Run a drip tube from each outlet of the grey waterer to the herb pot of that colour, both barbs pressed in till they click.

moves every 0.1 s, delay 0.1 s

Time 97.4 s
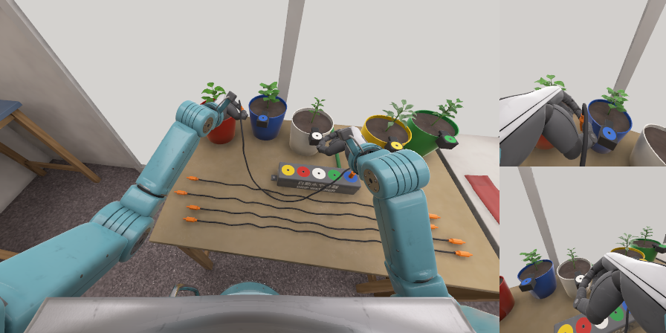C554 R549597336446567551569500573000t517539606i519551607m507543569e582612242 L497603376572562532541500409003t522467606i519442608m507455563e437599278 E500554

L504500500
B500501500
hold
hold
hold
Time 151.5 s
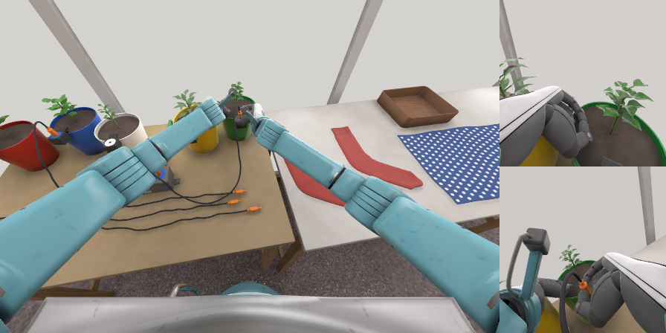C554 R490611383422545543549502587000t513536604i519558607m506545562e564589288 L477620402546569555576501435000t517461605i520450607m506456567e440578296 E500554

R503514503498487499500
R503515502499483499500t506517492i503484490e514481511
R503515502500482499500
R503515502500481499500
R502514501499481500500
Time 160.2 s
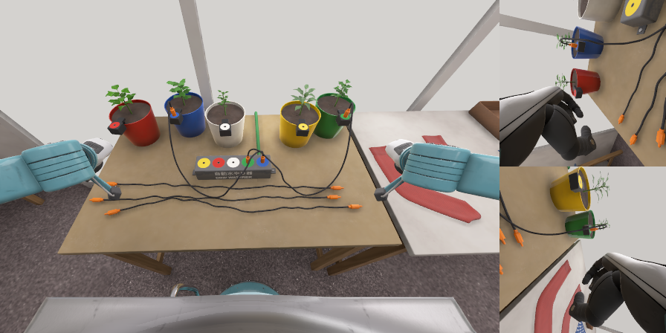C554 R602604319565576501498500600010t518529606i518565607m506543574e632548257 L399604320436577503496500400010t517471606i517435608m506457574e370554253 E500554

B498516505
hold
hold
hold
hold
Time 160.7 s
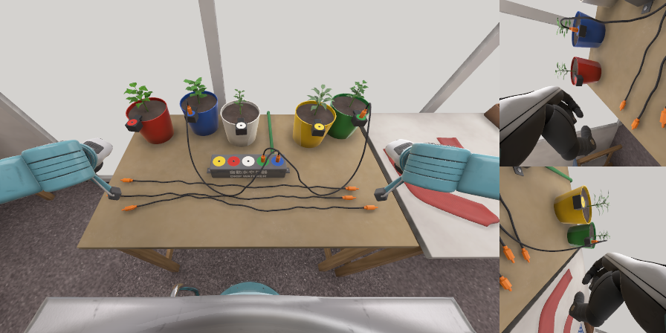C554 R602604319565576501498500600010t518529606i518565607m506543574e631548257 L399604320436577502496500400010t517471606i517435608m506457574e370554252 E500554

hold
hold
hold
R499503497 L502502496500498500500
R497509493 L504508492500496500500
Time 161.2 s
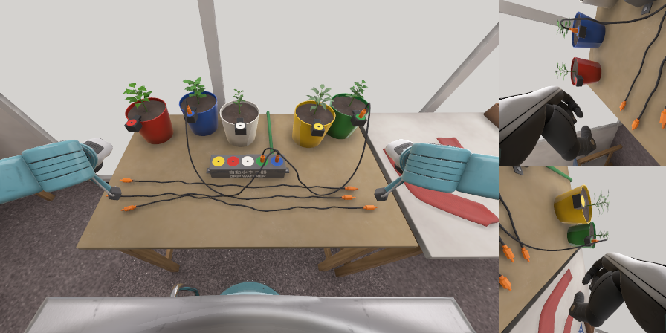C554 R602604319565576501498500600010t518529606i518565607m506543574e631548257 L399604320436577502496500400010t517471606i517435608m506457574e370554252 E500554

R495524489500501500500 L507523488500493500500
R495540487 L509539485500490500500
R497550488500501500500 L506550486500488500500
R499552491500501501500 L503553488500488500500
R503546495500502501500e493516508 L499546494500488501500
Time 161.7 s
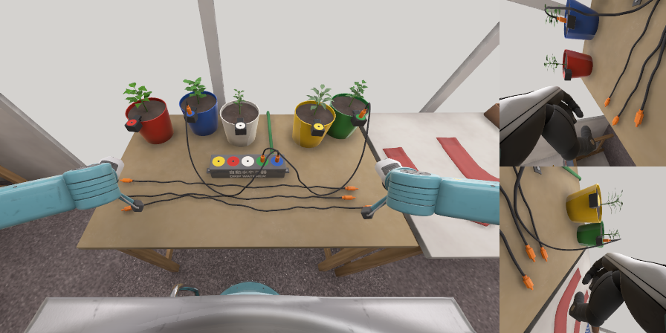C554 R600619314565576500499500600010t518529606i518565607m506543574e630554259 L402619314436577493511500401010t517471606i517435608m506457574e374564256 E500554

R505536499 L497536499500490500500
R505523502 L496524501500493500500
R503514501500500500500 L497515501500496500500
R502506501 L498507501500498500500
R501502501
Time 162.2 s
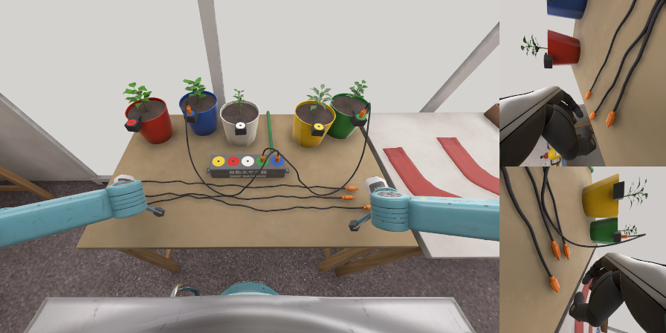C554 R602636313564577499501500600010t518529606i518565608m506543574e627560261 L401636312438576483526500404010t517471606i517435608m506457574e379573259 E500554

hold
hold
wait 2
R501500500
L501500500
R501499499
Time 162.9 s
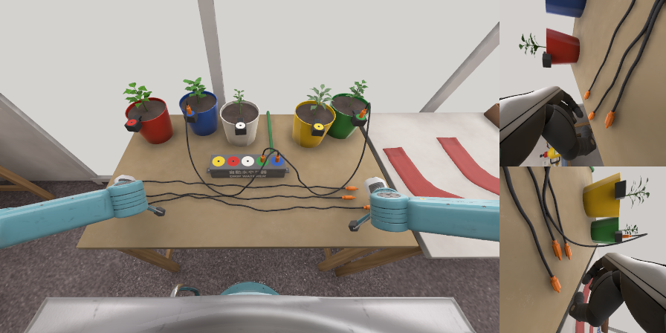C554 R602637313564577499501500600010t518529606i518565608m506543574e627560261 L401636312438577483527500404010t517471606i517435608m506457574e379574259 E500554

hold
R500500500
hold
R500504500 L500504500e501499503
R499510500500499500500 L501510500500499500500
R498519500 L501518501500498500500
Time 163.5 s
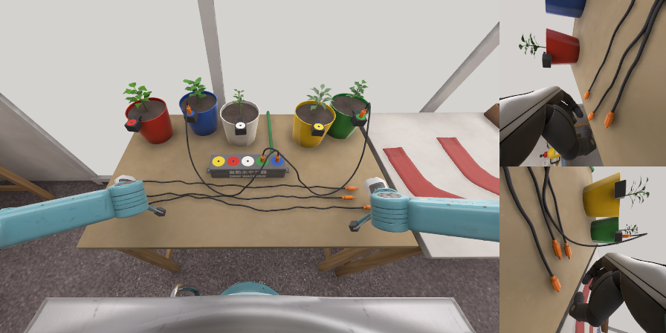C554 R602637313564577499501500600010t518529606i518565608m506543574e627560261 L401637312438576483527500404010t517471606i517435608m506457574e380573260 E500554

R497528501500498500500 L501527500
R497528500 L501528500500499500500
R498520500 L500521500
R500512500 L500513500
R500509500 L500508500
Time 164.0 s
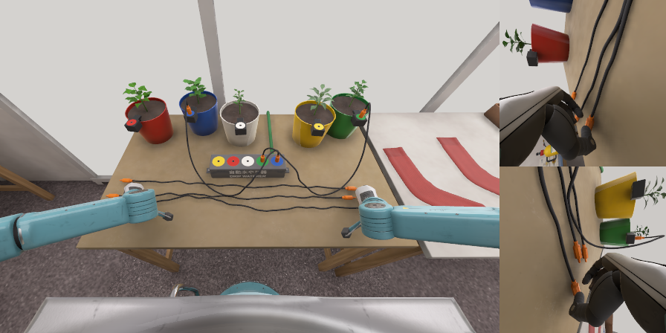C554 R601649313564577501499500600010t518529606i518565608m506543574e624566264 L401649312438576481529500404010t517471606i517435608m506457574e384579261 E500554

R500507500e497501504 L500506500
R500504500 L500504500
R500502500 L500502500
hold
hold
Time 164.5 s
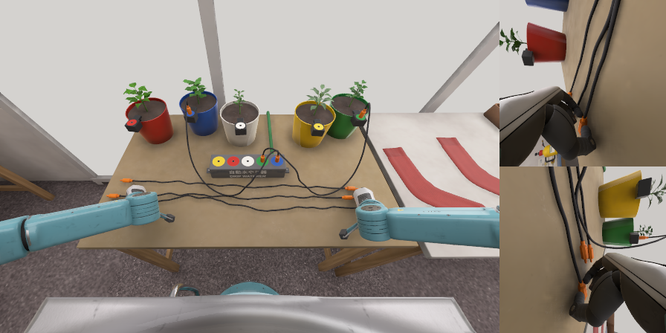C554 R601652314564577501499500600010t517529606i518565607m506543574e623567265 L401652313438576481529500404010t517471606i517435608m506457574e385580261 E500554

Rt500502501i500498501 L500501500t501498500i501503500
Rt500505501i500496501 Lt501495500i501505500
Ri500495500
Ri501495500 Li500505500
Ri501495500 Li500505500
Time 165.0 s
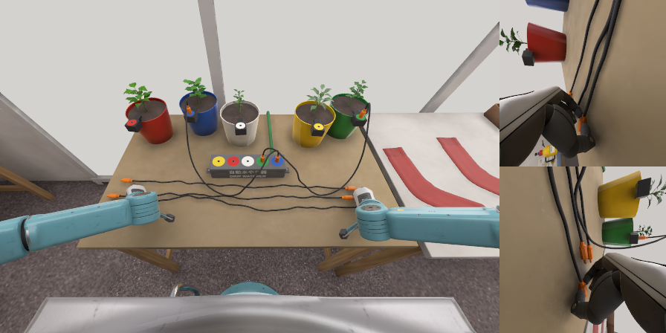C554 R601651314564577501499499600004t517533607i518562608m506543574e623567265 L401651313438577482529500404004t518467606i518438608m506457574e385580261 E500554

Rt501499499i501498499 Lt500501499i500502499
Rt501505496i501493496m500500498 Lt501495496i501507496m500500497
Rt502511493i502488493m500500497 Lt501489494i502511493
Rt502513493i502487493m500500497 Lt502487493i503512493m500500497
Rt502514493i503486493m500500497 Lt502486494i503514493m500500497
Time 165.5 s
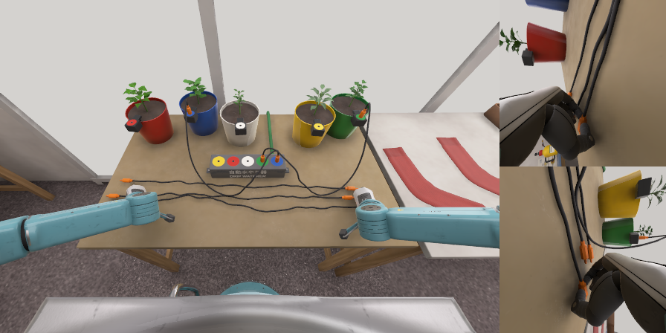C554 R601652314564577501499500600003t518534605i518560607m506543572e622567265 L401652313438577482529500404003t518466605i518440607m507457572e385580261 E500554

Rm500500497 Lm500500497
Ri503485492m500500497 Lm500500497
Rm500500497 Lt501486493i501514492m500500497
hold
Rm500500497 Lm500500497
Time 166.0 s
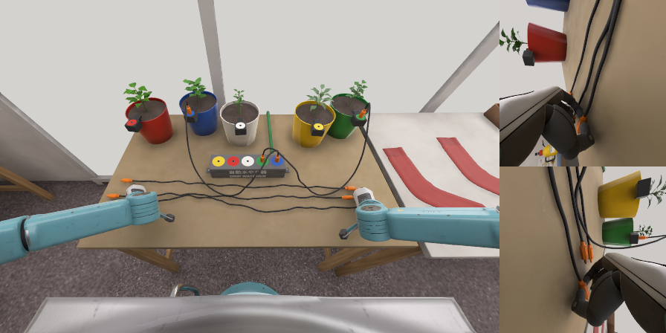C554 R601652314564577501499499600002t518535605i518559607m506544567e622567265 L401651313438577482529501404001t518465605i520441607m507457567e384580261 E500554

hold
Rm500500497
Lm500499498
R500499500 L501499499
R500495500m500501499 L501494498
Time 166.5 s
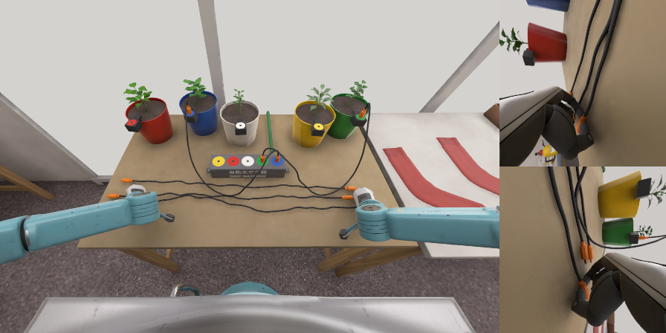C554 R601652314564577501499500600002t518535605i518559607m506544564e622567265 L401651313438577482529501404001t517465605i520441608m507456564e384580261 E500554

R499486501501501502500t502512494 L504484498501500498500t503487494m500499499
R496476502502502506500t501508496i502490495m500501499 L510473499502500494500t503491496i500511494m500499499
R492468504504504513500t500504498i501494497m500501499 L521466502505499487500t502495498i499507496m500499499
R486462507506505521500 L532463507508498480500e491484500
R481460509507507525500 L540465511510497476500t501493497i502508496e495488503
